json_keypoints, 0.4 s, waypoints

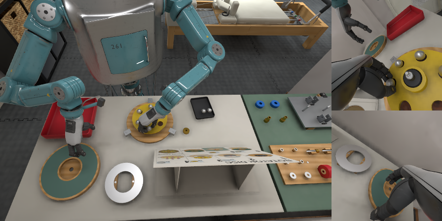R 438 -264 134, -14 10 -98, 80 -57 -18, 86, tips 15 -4 124, 21 98 125, 4 98 125. L 434 -20 57, 0 0 -100, -6 100 0, 20, tips 15 -28 125, 24 -63 126, 6 -64 126. Base. Camera 789 -115 736, -50 25 -83, 40 92 3
{"right": {"points": [455.4, -276.4, 252.0, 395.7, -233.5, 143.2, 480.9, -294.5, 124.5], "thumb": [14.8, -3.8, 124.2], "index": [20.9, 97.6, 125.5], "middle": [4.1, 97.7, 125.4]}, "left": {"points": [433.9, -19.8, 177.1, 433.3, -0.1, 57.0, 435.6, -39.9, 57.1], "thumb": [15.3, -28.2, 124.6], "index": [24.1, -62.7, 125.7], "middle": [6.5, -63.5, 125.9]}, "base": [0.0, 0.0, 0.000]}

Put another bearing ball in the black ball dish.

{"right": {"points": [455.5, -276.3, 252.0, 395.9, -233.4, 143.2, 480.9, -294.4, 124.5], "thumb": [14.8, -4.1, 124.4], "index": [20.8, 98.4, 125.2], "middle": [4.1, 97.0, 125.4]}, "left": {"points": [435.9, -10.5, 177.1, 434.6, -0.2, 57.0, 439.1, -22.7, 57.2], "thumb": [16.3, -38.8, 121.7], "index": [22.7, -58.1, 123.9], "middle": [6.0, -58.0, 123.3]}, "base": [0.0, 0.1, 0.000]}
